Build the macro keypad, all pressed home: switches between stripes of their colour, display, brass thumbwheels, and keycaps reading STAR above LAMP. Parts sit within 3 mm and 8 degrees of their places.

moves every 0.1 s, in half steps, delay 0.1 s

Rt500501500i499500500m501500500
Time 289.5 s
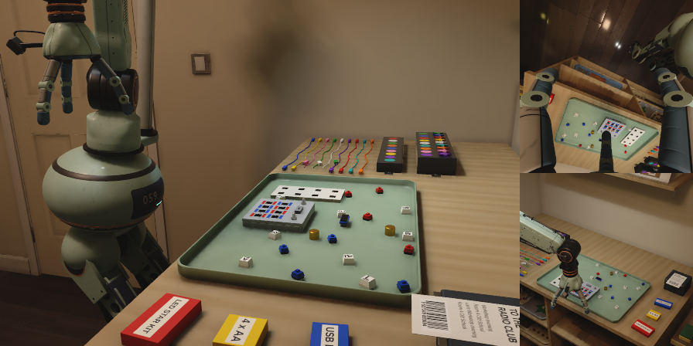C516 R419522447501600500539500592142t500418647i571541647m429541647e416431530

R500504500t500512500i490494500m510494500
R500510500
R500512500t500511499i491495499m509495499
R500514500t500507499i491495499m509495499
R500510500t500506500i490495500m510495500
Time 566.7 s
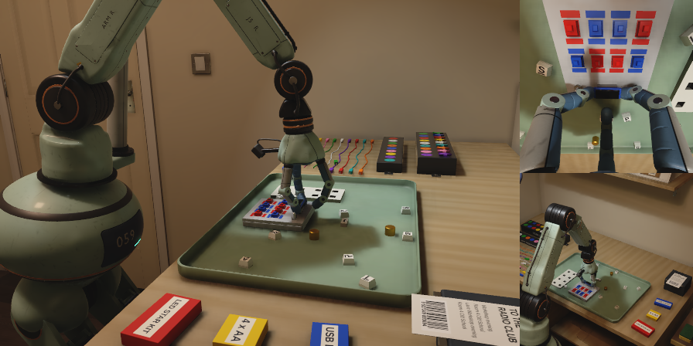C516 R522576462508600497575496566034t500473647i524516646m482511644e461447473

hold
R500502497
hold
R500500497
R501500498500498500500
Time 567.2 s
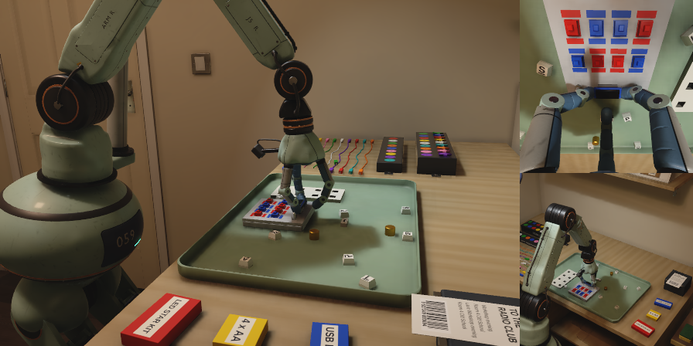C516 R522576461508600497575496566034t500474646i524516647m482511644e461447473

R502500501
hold
R502500504t500506498i494490497m499500500
Rt500504499i496493498m496502501
R502502504
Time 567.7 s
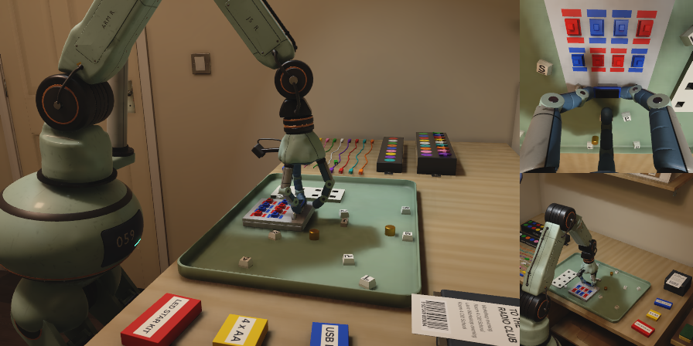C516 R522575462508600497575496567035t500473646i524516647m482511644e461447473

R502502501t500504499
R500502497i496494499m498501501
R498500496
R498500496t500506498i494493498m501499500
Rt500506498i493492497m502498499
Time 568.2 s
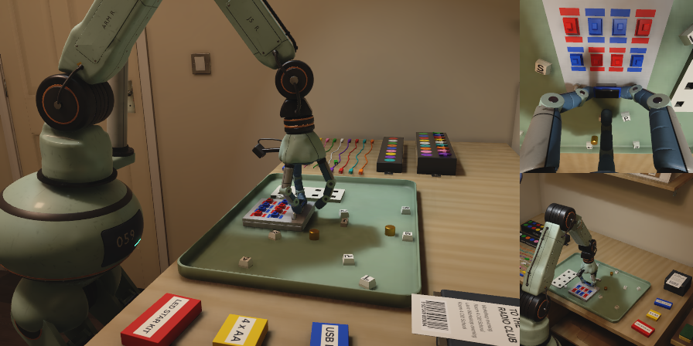C516 R522575462508600497575496567039t500472647i525516647m478513645e461447473

R500502497t500507498i492491496m503498499
Rt500505499i495493498m500501500
R500502500t500504499i496493498m498501501
R500500503
hold
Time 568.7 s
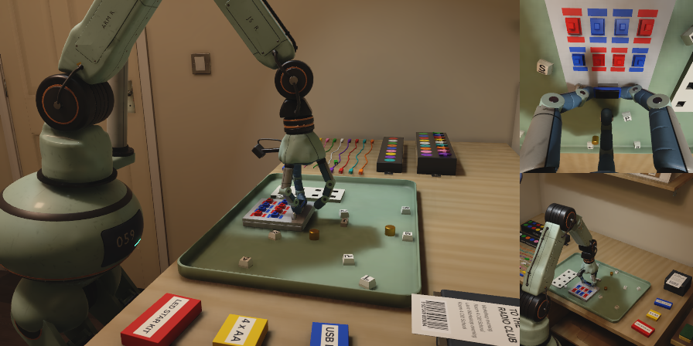C516 R522576461508600497575496566037t500473647i524516647m480512645e461447473

Rt500505498m501500500
Rm500501500
hold
Rt500505499m499500500
hold
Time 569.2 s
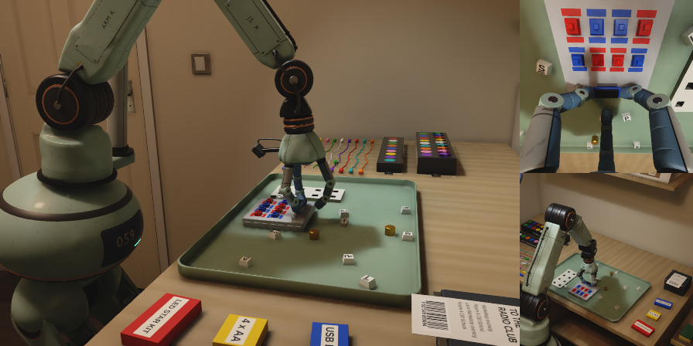C516 R522575462508600497575496567038t500472646i524515647m479513645e461447473

Ri495493498m501499500
Ri496494498m501500500
Rm500501500
Rm499500500
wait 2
R500502500
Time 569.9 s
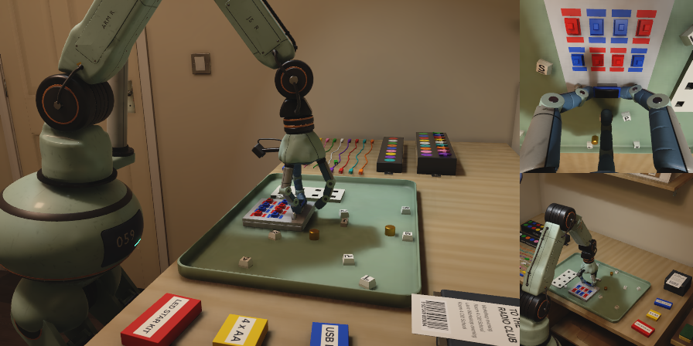C516 R522575462508600497575496567038t500472647i524515647m478512645e461447473

R500502497
hold
hold
hold
R502502501
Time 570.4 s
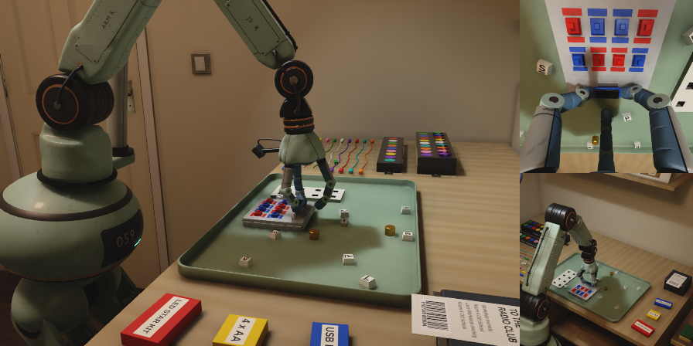C516 R522576461508600497575496567038t500473647i525516647m478512645e461447473

R502502504
R502500504
R502500504
hold
hold
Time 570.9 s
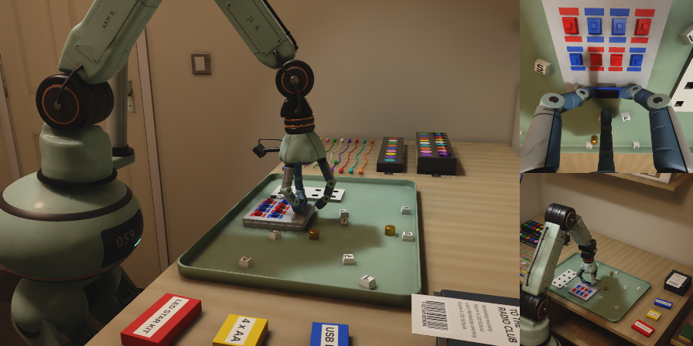C516 R522576462508600497575496566038t500472647i524516647m478512645e461447473

hold
R498502496
hold
R498500496
hold
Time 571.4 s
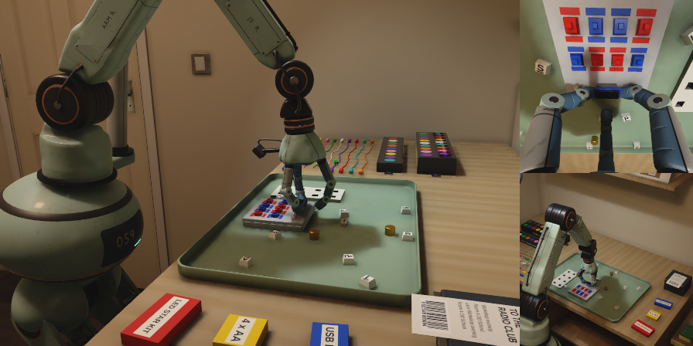C516 R522576462508600497575496567038t500473647i525516647m478512645e461447473

hold
R502502501
R500502503
R500500503
hold
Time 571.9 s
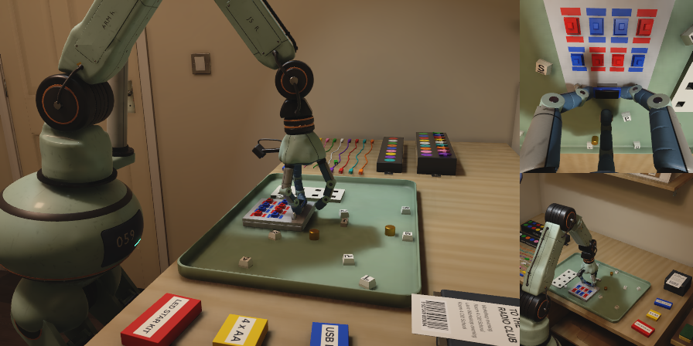C516 R522576462508600497575496566038t500472647i524516647m478512645e461447473

hold
hold
hold
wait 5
R500498500
R500496500
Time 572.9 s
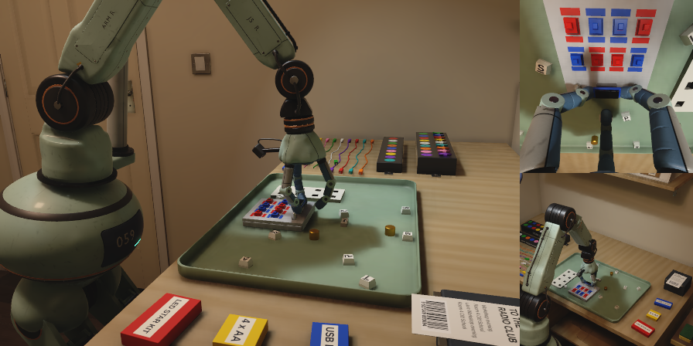C516 R522575462508600497575496567038t500472647i524516647m478512645e461447473

R500492500
R500490500
R504490498
R511492496
R519494492
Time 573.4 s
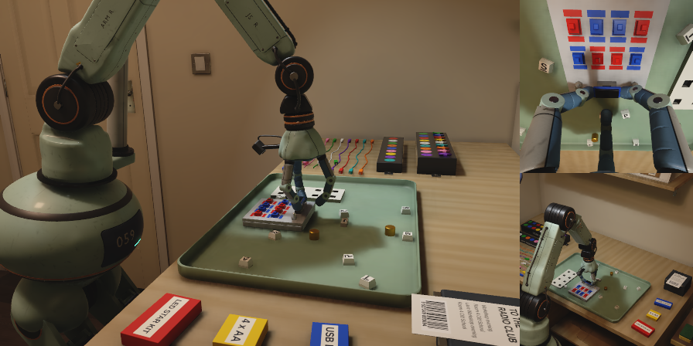C516 R522573462508600497575496567038t500472647i525516647m478512645e460446473

R528498492
R534500489
R537502486
R540504486
R540510486
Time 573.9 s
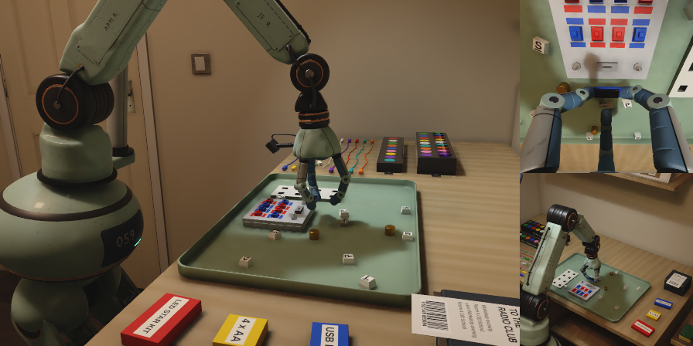C516 R530573459508600498575496567038t500472647i525516647m478512645e464450472

R540512486500500497500
R537514486
R533514488
R529514490
R522516492
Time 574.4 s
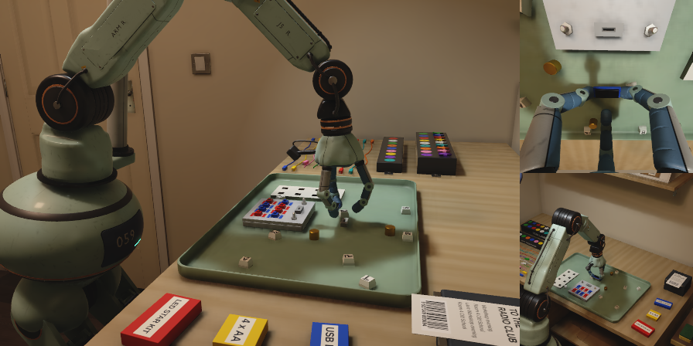C516 R541576455509600498574495567038t500472647i525516647m478512645e471457470

R514518496
R507510498
hold
hold
hold
hold
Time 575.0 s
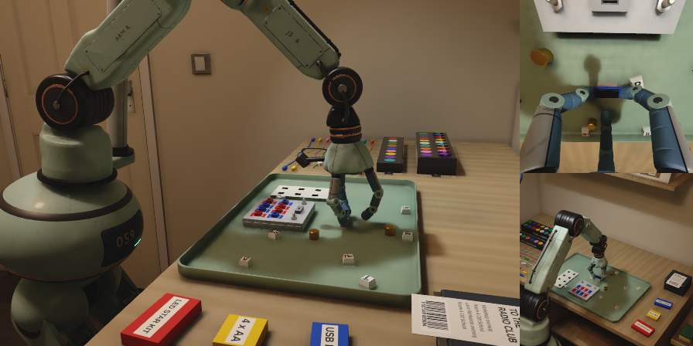C516 R544579454509600497574495567038t500472647i525516647m478512645e474460469

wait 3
R502502501500498500500
R502502501500496500500
R500502500
R500502500
R500504500
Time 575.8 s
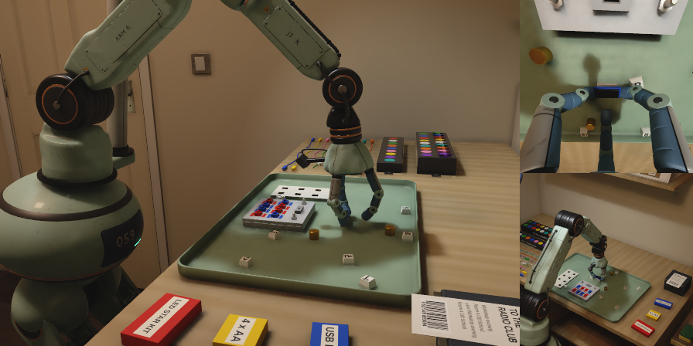C516 R544580454509600498573495568038t500472647i525516647m478512645e474460469

hold
R500502500i495495499
R500502500
R500504500
hold
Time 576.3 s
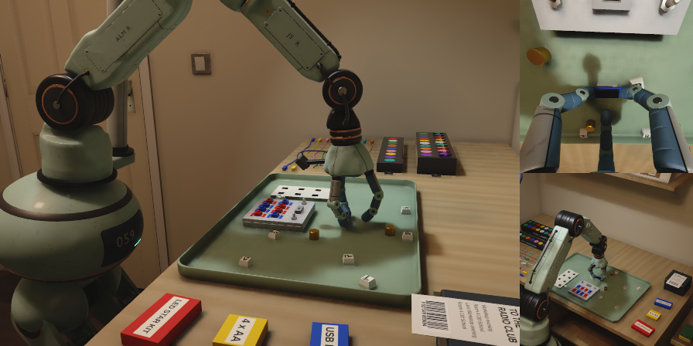C516 R544580454509600498573495568039t500472647i524516647m478512645e474461469

R500502500
R500502500
hold
R500502500
hold
hold
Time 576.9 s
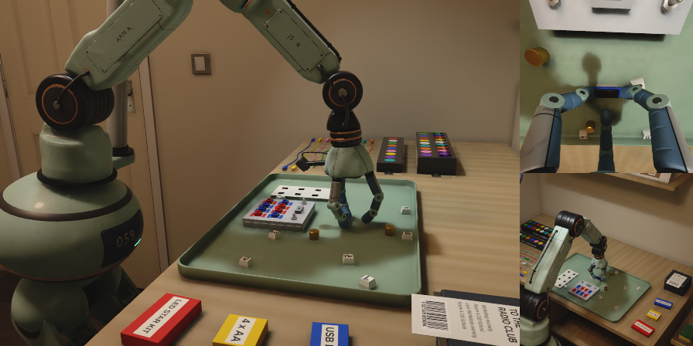C516 R544581454509600498573495568038t500472647i524516647m478512645e475461469

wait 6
R498502499t500503499i497495499
Rt500501500i499498500
Rt500499500i501500500m499501500
Rt500497500i503501500m497502500
Rt500495500i505502500m495503500
Rt500494500i507502500m495503501
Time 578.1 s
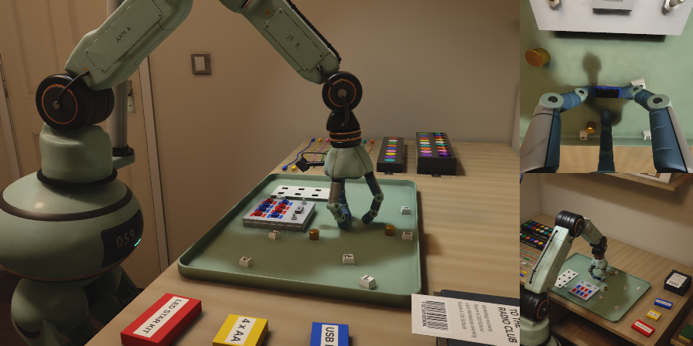C516 R544581454509600498573495568042t500470647i525517647m476513645e475461469

Rt500496500i507501500m496503501
Ri506500499m497502501
hold
hold
Rt500500499i499499500
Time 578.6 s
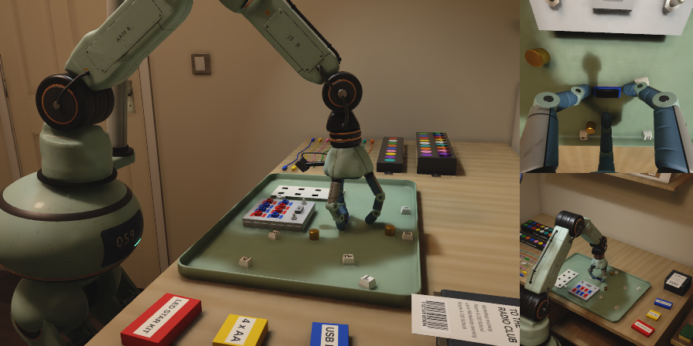C516 R544581454509600498573495568053t500466647i532518646m471517646e475461469

R500498500i498499500
R500494500i497499500
R500490500
R500486500
R500482500
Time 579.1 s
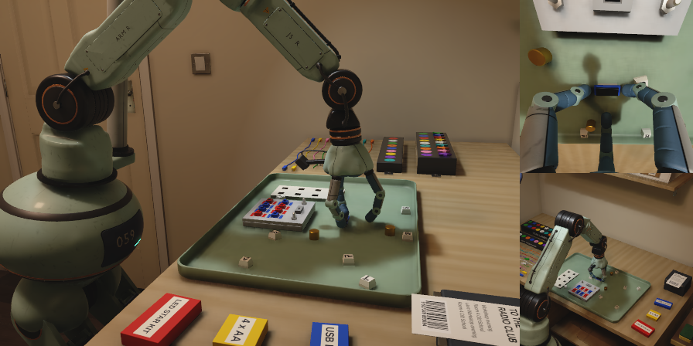C516 R544580454509600498573495568051t500466646i530517646m471517646e474461469

R500480500
R500482500
R500486500
R502490501
hold
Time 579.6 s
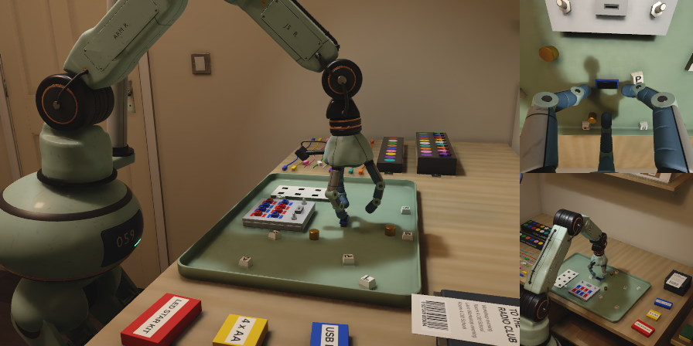C516 R544575454509600498573495568051t500466646i529517646m471517646e472458469

R500500500
hold
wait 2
R501500498500500503500
R501500498500504503500t500505500i495498500m505497500
R500500500502518501500t500511500i490495500m509495500
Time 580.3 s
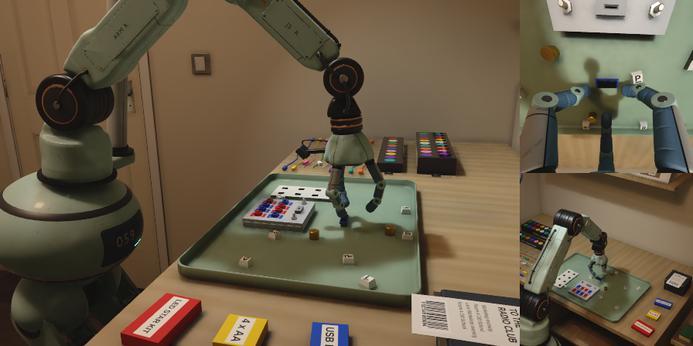C516 R544575454508600498574496568051t500466646i529517646m471517646e472459469

R497500500503534503500
R496500499505556504500t500502500i497498499m504498499
R497500497506574505500t500503500i498498500m503498500
R497500497506586505500i497498499m503498499
R497500497505592504500i499499501m501499501
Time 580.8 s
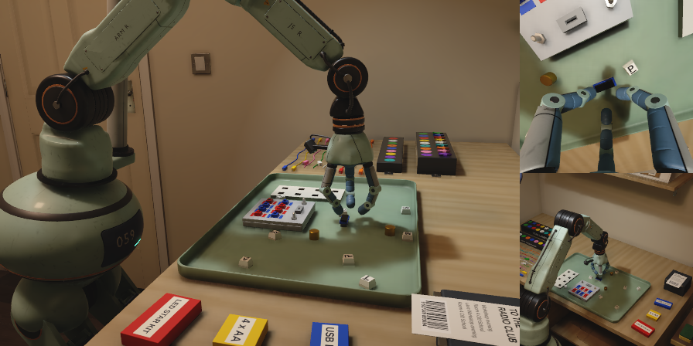C516 R543575454504600499597497524032t500475646i521512646m480512646e473460469

R494500498507594504500i497498499m503498499
R494502498513594503500t500499500i501501500m499500500
R493502496523594503500t500500501i500500501
R494500495533594504500i501501501m499501501
R494500495542592506500
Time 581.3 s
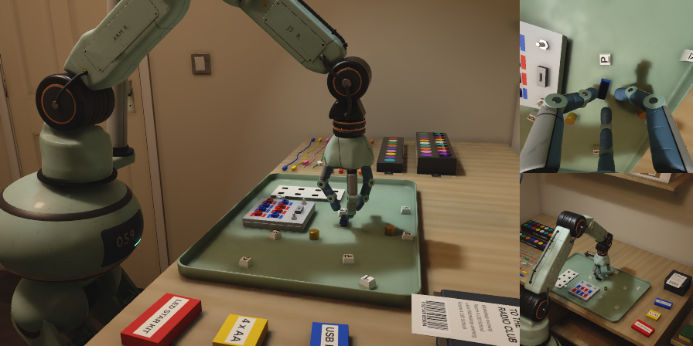C516 R542575453503599511579505439029t500477647i520511646m481511646e473461466

R492502494548590508500
R492502494551588516500
R494502495552584522500
R495504493549576525500
R494506495545562524500
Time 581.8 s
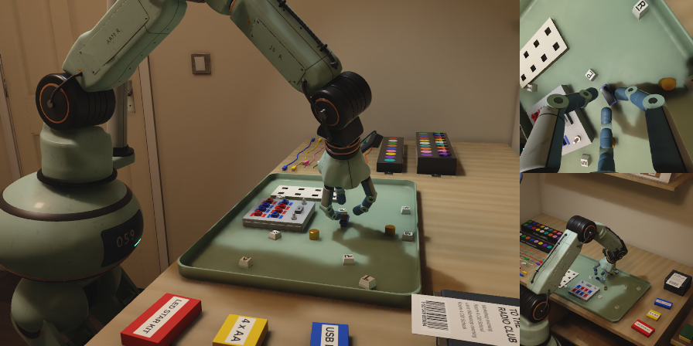C516 R540575453515587547506547412029t500477647i520512647m480511647e472464455

R497506497533540519500
R498504499521524512500
R500502500509510505500
hold
R498500499500500500500
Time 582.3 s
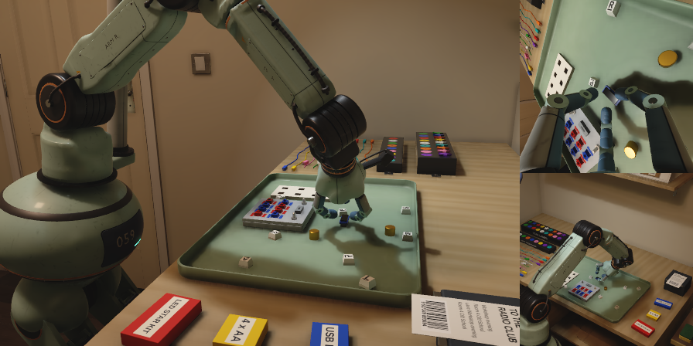C516 R540576453520577561476564427029t500477647i520512647m480511647e473469448

hold
R500500500
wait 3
R500504500
R500508500500498500500
R501510498
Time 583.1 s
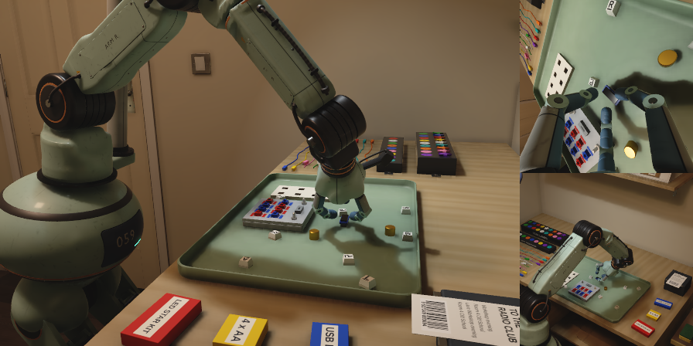C516 R540576452520577561476564427029t500477647i520512647m480511647e473469448

R501510498
R500512500
R500512500
R500510500
R500510500
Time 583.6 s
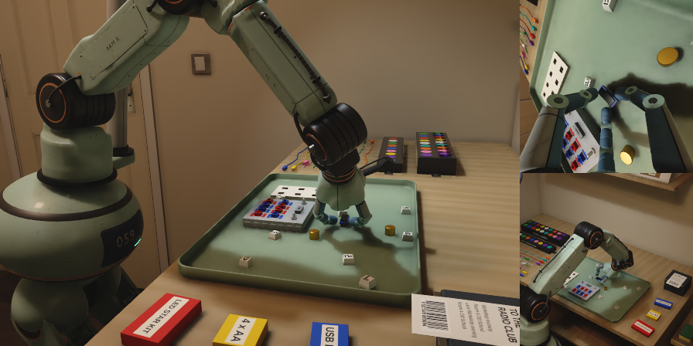C516 R540579452519577561476564427029t500477647i520512647m480511647e474471447

R500512500
R500510500
R499498502
R500496503
hold
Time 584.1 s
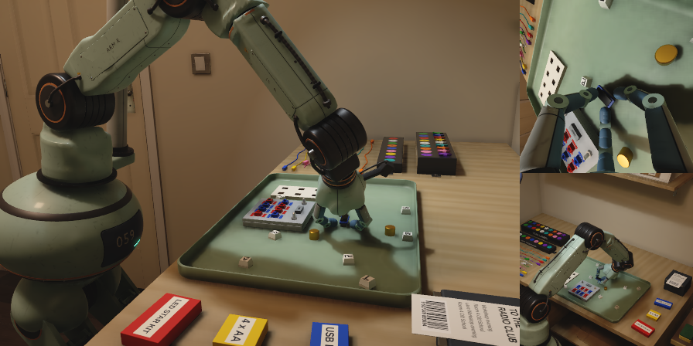C516 R540581452519577561476564427028t500477647i520510646m481510646e475472447

hold
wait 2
Rt500506500i496498500m505497500
hold
R499502502t500506500
Rt500504500i496497500m504498500
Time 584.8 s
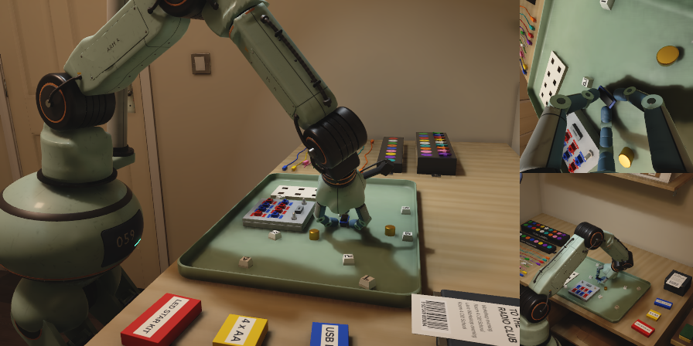C516 R540580452519577561476564427022t500481647i517510647m484509647e475472447

R500496500t500503499i497498499m503498499
R500490500t500505497i494496497m507496496
R500484500t500500499i497499500m502499500
R496480502t500499501i497499500m502500500
R483476505i496500500
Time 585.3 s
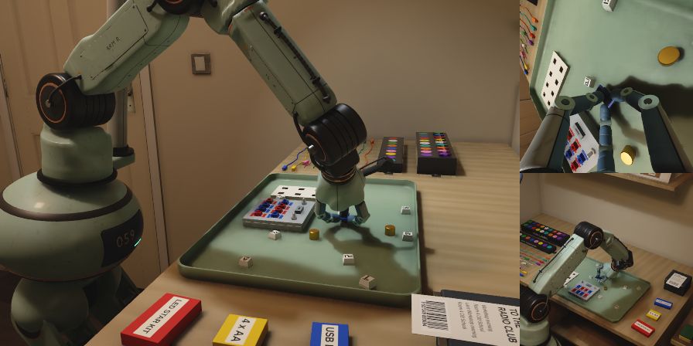C516 R540579453519577561476564427013t500487645i515507646m486506646e474471447

R470472509t500499501
R449474518500502500500i495500499
R431480524i495499499m503501499
R427488526500502500500m504501499
R434496524500502500500
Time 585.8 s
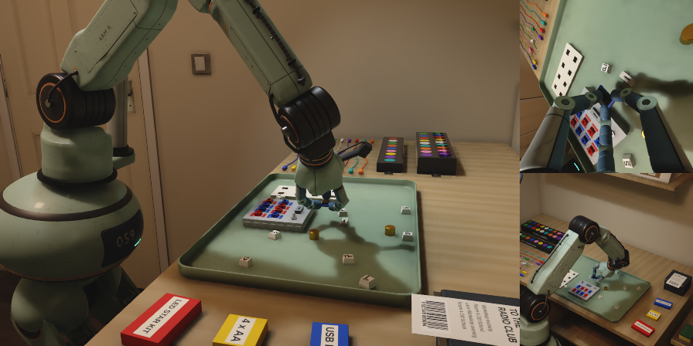C516 R529572456521577561476564427015t500485647i514508647m485507647e467460450

R453504516502502501500i495499498m505500498
R470508509
R486508504
Rm506499498
hold
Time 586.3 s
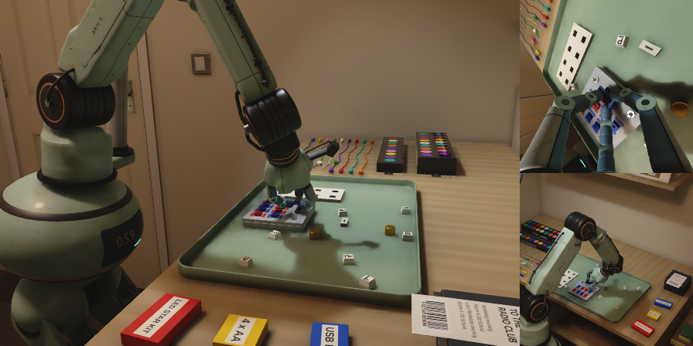C516 R517573460521577561474564428015t500485647i514508648m485508647e462455452

Ri494499497m506499497
Rm507499497
hold
hold
Rt500502499i495498498m505498498
Rt500506497i492496496m508496496
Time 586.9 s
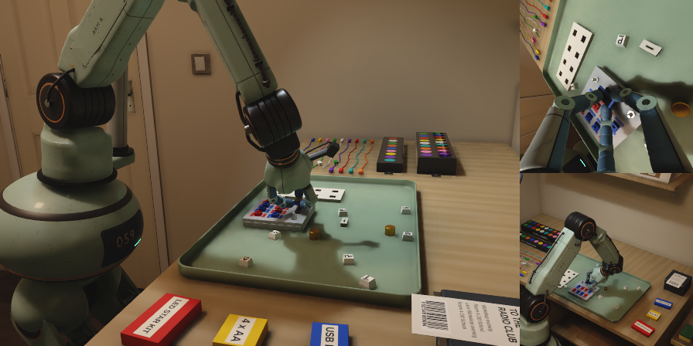C516 R517573460521577561474564428015t500485647i514507647m486508647e462455452

Ri491496496
hold
hold
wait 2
Rt500501500
R500500500500502500500
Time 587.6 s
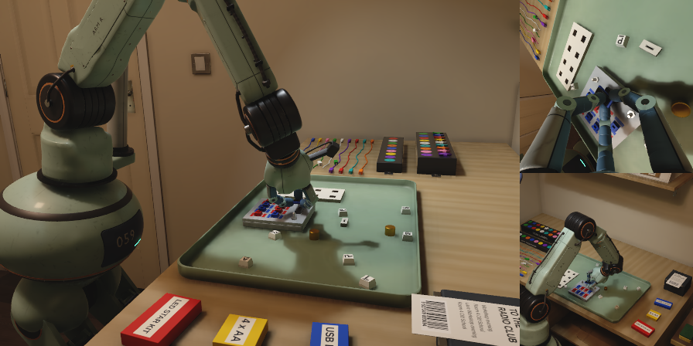C516 R517573460521577561474564428010t500490644i513505646m486506646e462455452

R501500498500506500500
R501500498500506500500
hold
hold
hold
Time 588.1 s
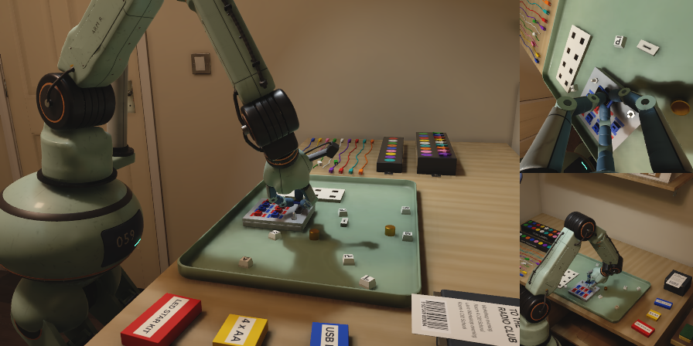C516 R518573460523577560472564429010t500490645i513505646m486506646e462454452

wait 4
R501500498500502500500i493498497m508499497
R503502497500504500500i493499497m507499497
Rt500499500
R500504500i494499498m507499498
hold
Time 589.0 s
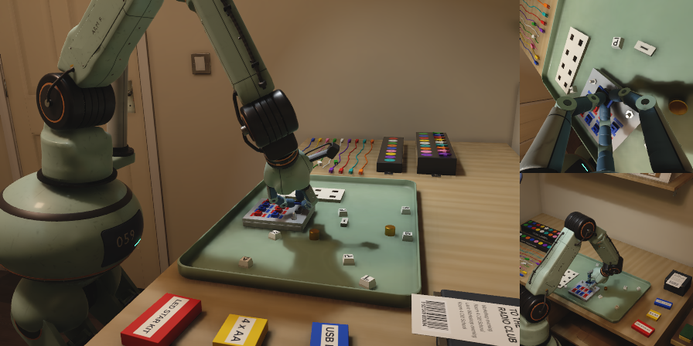C516 R518573460524577560471564429010t500490645i513505646m486506646e462455452

Rm506499498
hold
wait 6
R500500500500502500500
R498500499
R498502499
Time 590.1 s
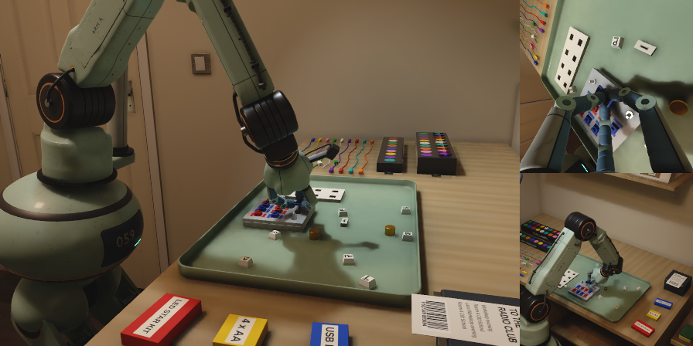C516 R518574460524577560470564429011t500489645i514505647m486506647e462455452

hold
R500502500
R498502499
R498504499
hold
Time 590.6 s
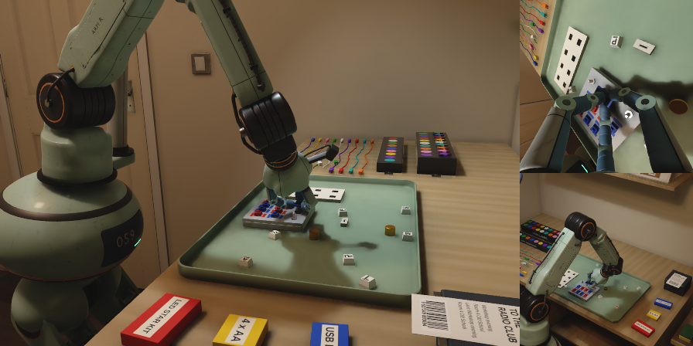C516 R518574460525577559470564429011t500489645i514505647m486505647e462455451

R501504498
R501504498
R500504500m506500498
R500504500
hold
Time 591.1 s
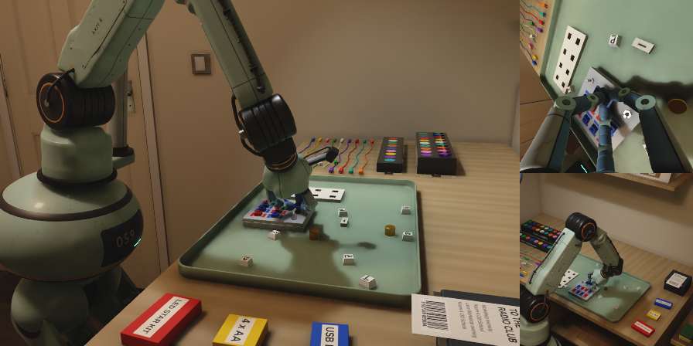C516 R518575459525577560470564429011t500489645i514505647m486505647e462455451

hold
hold
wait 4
R502504501497500500500
R502504501494500501500
R502506501
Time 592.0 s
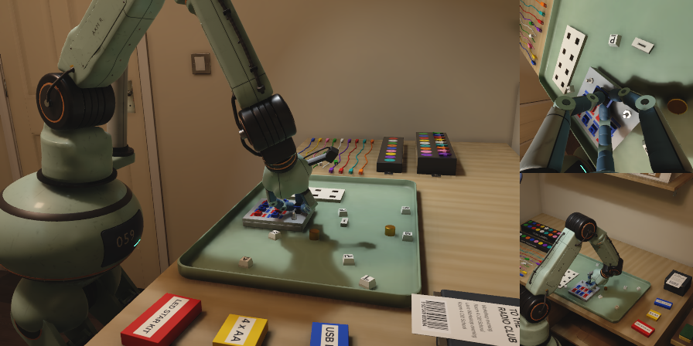C516 R518575459525577559470564429011t500489645i514505647m485505647e462455451

R502506501496502502500
R501506498493502502500
R502506501493500502500
R502508501493500502500t500501500i495500498
hold
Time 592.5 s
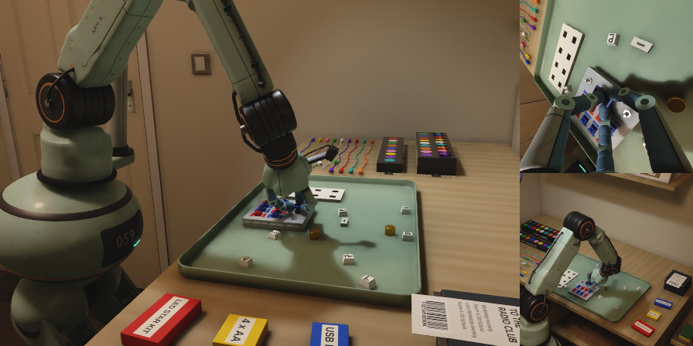C516 R518575459524580555469560426011t500488645i514505647m485505647e462454453

R503508500496500502500
hold
hold
hold
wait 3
R502510501
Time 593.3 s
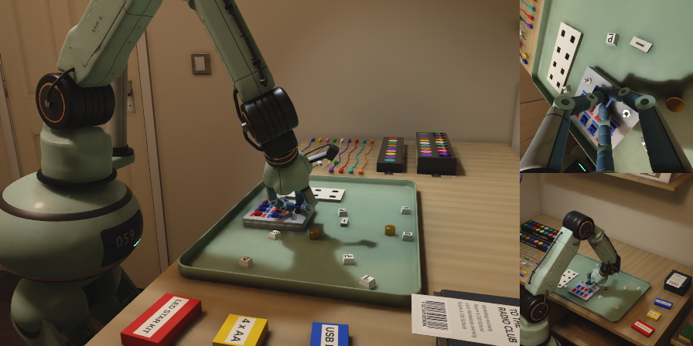C516 R518575459523581554469559425012t500488645i514504647m485504647e462454453

R500512500
hold
R500512500
R502514501500500500500
hold
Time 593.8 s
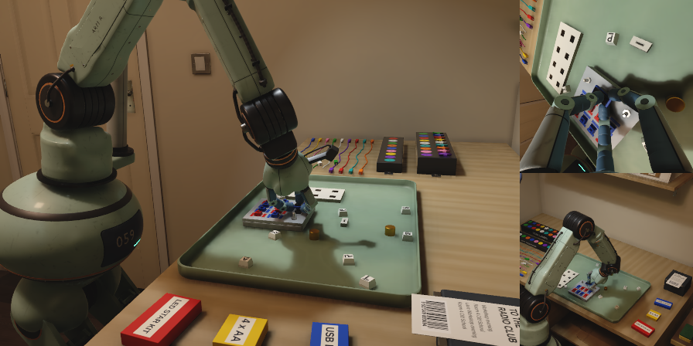C516 R518575459523581554469559425012t500487645i514504646m485504646e462454453

R500514500
hold
R502514501
R502514501
hold
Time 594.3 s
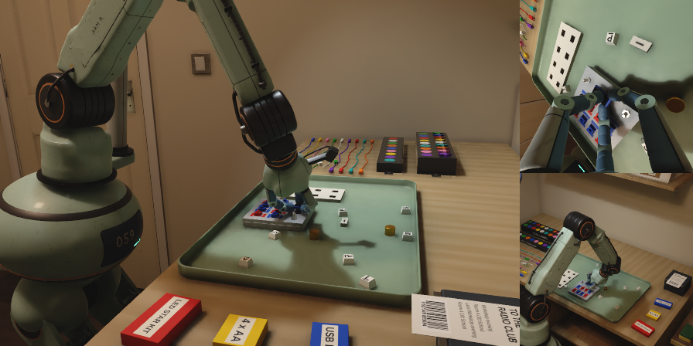C516 R517576459524580555470560426012t500487645i514503646m485504646e462454453

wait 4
R502516501496502502500
R502516501495502503500
R502516501495500503500
R502516501493500502500
R502518501492500504500
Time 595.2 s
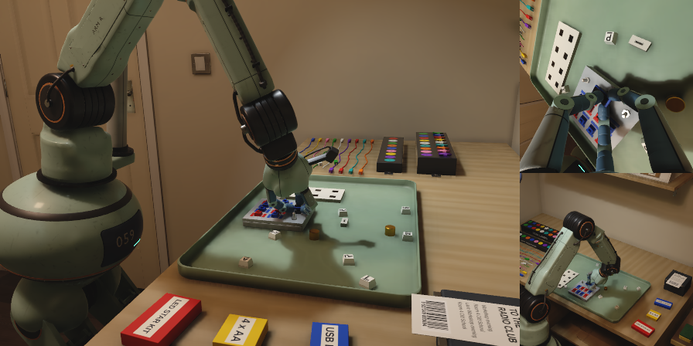C516 R517576459523581554469559425012t500486645i514503646m486503646e462454453

R502520501492500504500
hold
hold
hold
R502520501
hold
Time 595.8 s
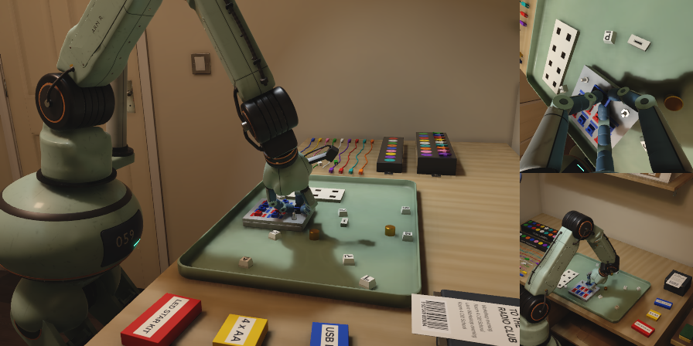C516 R517576459523583552469556424013t500485645i514503646m486503646e462453454

hold
hold
R502510501
R502502501m506501498
R502498501t500501500i496502498m504502498
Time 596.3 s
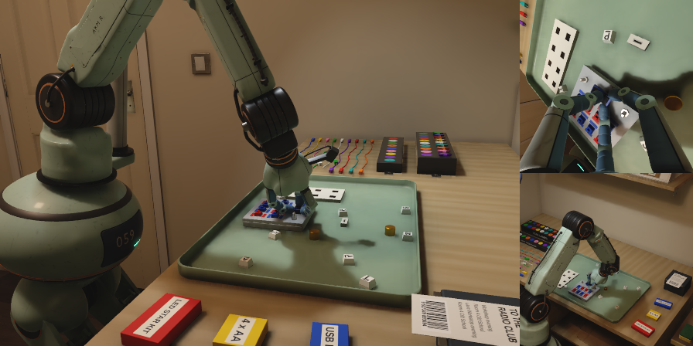C516 R517576459522583551468556423013t500486645i514505647m485505647e462454454

R500498500t500495501i501504499m499504499
R500496500t500491502i504505500m497505500
R498492499i504504500m496504500
R498486499i504503500m497503500
R500480500i502501500
